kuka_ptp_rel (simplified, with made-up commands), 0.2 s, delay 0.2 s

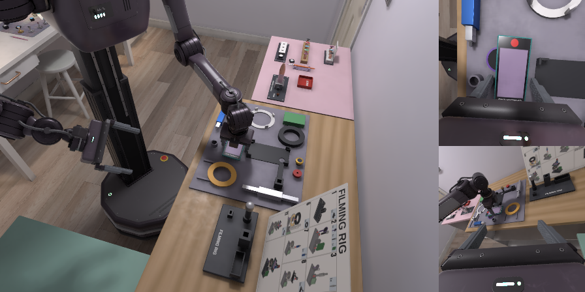R joints 96 88 -148 128 6 6 -102, 380 -165 216, 50 71 -50, 60 -70 -39, 110. L joints 14 4 -14 74 -13 -100 -36, 465 193 29, -20 21 -96, 87 49 -8, 79. Torso joints 862. Base. Camera 911 -360 833, -45 48 -75, 70 71 3

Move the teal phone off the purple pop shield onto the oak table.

L: PTP_REL {A1 0.15, A2 -0.01, A3 -0.14, A4 -0.32, A5 0.04, A6 0.11, A7 0.08}
L: GRIP(57.3)
